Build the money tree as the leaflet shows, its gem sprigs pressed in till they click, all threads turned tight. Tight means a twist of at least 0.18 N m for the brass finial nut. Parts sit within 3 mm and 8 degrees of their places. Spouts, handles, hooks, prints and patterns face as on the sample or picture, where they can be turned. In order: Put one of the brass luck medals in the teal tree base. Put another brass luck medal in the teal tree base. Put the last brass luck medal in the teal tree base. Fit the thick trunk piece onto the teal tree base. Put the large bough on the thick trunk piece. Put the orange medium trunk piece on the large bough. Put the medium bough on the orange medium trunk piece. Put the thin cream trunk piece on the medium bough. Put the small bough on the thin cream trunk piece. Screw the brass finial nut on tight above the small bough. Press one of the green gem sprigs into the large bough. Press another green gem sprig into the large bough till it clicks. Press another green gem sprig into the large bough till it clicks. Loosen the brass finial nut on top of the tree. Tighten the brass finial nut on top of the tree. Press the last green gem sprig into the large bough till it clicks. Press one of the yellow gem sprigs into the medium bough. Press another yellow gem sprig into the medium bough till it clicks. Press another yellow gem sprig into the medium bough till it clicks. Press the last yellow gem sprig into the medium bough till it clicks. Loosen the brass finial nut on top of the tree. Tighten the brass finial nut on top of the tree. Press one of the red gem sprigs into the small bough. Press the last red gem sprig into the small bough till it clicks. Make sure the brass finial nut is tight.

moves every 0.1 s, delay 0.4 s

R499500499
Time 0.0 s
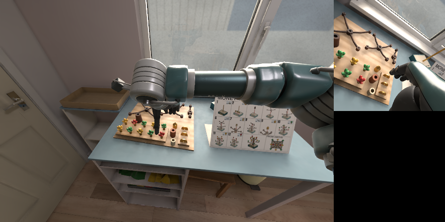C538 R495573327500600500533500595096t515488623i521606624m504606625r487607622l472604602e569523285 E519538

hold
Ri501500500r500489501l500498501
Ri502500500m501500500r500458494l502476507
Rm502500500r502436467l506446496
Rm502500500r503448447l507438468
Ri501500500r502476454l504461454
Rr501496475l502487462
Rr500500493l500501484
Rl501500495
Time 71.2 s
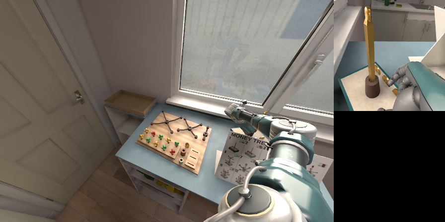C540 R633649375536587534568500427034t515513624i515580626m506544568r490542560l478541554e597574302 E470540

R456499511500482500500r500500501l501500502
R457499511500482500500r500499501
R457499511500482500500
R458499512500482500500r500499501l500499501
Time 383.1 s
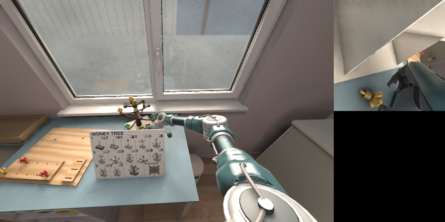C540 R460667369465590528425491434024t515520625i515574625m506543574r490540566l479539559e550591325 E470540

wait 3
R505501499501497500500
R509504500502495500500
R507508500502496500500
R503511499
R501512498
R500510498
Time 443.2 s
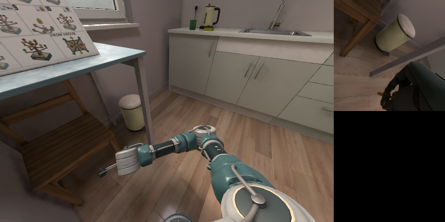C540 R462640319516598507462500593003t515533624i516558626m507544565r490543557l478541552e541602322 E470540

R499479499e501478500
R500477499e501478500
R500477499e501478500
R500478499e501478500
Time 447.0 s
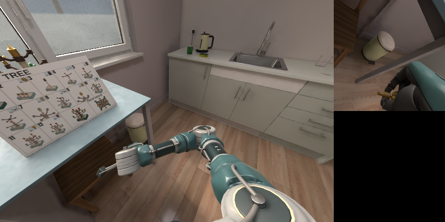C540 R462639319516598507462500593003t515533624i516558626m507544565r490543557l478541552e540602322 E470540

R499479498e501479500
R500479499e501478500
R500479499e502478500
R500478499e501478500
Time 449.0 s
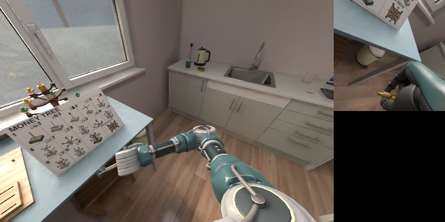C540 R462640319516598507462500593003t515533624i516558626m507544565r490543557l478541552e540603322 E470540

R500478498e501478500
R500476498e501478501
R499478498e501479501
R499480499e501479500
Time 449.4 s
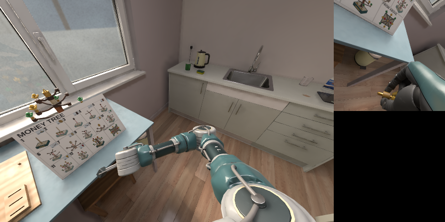C540 R462640319516598507462500593003t515533624i516558626m507544565r490543557l478541552e540603322 E470540

R499480499e502479500
R500480499e502479500
R500483498e502480499
R500487498e502483499
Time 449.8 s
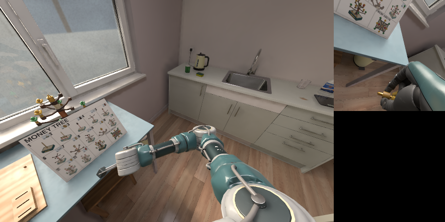C540 R462639318516598507462500593003t515533624i516558626m507544565r490543557l478541552e540601322 E470540

R499490498e502488500
R500493499e501493500
hold
Rt500506498i501492497r500500501
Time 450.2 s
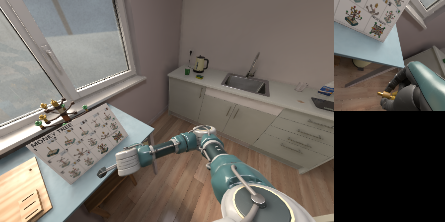C540 R462641318516598507462500593003t515533624i516558626m507544565r490543557l478541552e541603322 E470540

hold
hold
hold
R497495505503497496500
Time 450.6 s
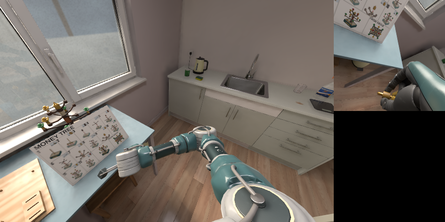C540 R462642318516598507462500593003t515533624i516558626m507544565r490543557l478541552e541603322 E470540

R494492512505494492500
R492490516507492489500
R492490517509492488500
R492489518510492488500
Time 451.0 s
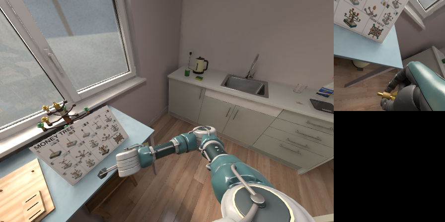C540 R462641318516598507462500593004t515532624i516557625m507544565r490543558l478541552e541603322 E470540

R493489517510491488500
R494490516510492489500
R495492514509493492500
R496495507505496495500
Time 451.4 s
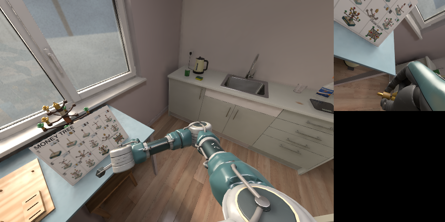C540 R460638326529594519453497588004t515532624i516557625m507544565r490543558l478541552e535598324 E470540

hold
R500499499
hold
hold
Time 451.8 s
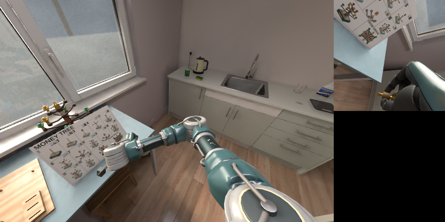C540 R458633334540584536442494581004t515532624i516557625m507544565r490543558l478541552e530593327 E470540

hold
R499500498t501508498i501494498
R499500497
hold
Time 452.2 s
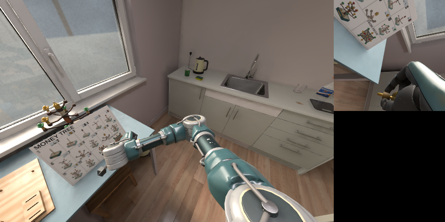C540 R457633335541583537441493580004t515532624i516557625m507544565r490543558l478541552e529592327 E470540

R500499498
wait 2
B501500502
B503500507
B506499516
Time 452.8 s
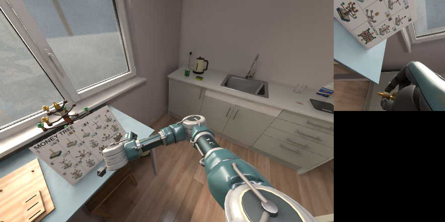C540 R457633335541583537441493580003t515533624i516558625m507544565r490543558l478541552e529592327 E470540

B509499525
B512499533
B515499539
B517498547
B520498554
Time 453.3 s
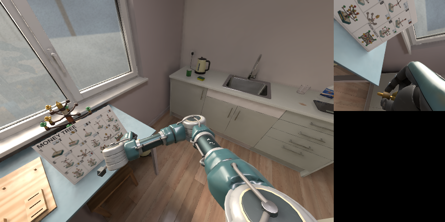C540 R457633335541583537441493580003t515533624i516558625m507544565r490543558l478541552e529592328 E470540

B522498560
B524499564
B526499570
B528498574
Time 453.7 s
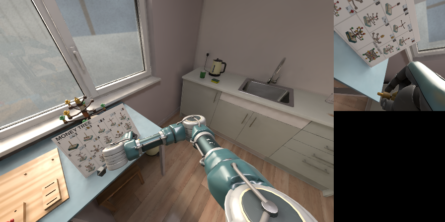C540 R457633335541583537441493580003t515533624i516558625m507544565r490543558l478541552e529592327 E470540

B529498577
B529499580
B530499582
B530498583
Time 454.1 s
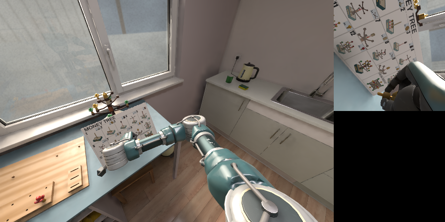C540 R457633335541583537441493580003t515533624i516558625m507544565r490543558l478541552e529592327 E470540

B531498582
B530499581
B530499580
B529499578
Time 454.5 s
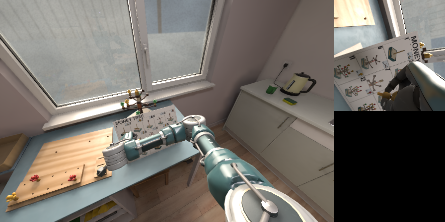C540 R457633335541583537441493580003t515533624i516558625m507544565r490543558l478541552e529592327 E470540

Rt502507498 B527498574
B525498570
B524498565
B523499560
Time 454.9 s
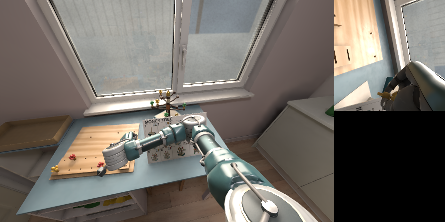C540 R457633334541583537441494580003t515533624i516558625m507544565r490543558l478541552e529592327 E470540

B520499553
B517499547
B515498540
B512498533
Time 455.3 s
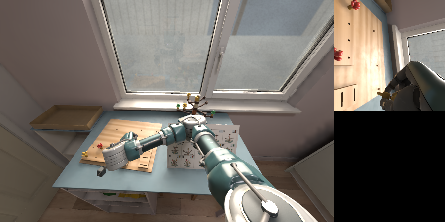C540 R457633334541583537441493580003t516533624i516558625m507544565r490543558l478541552e529592327 E470540

B509499525
B506500516
B503500508
hold
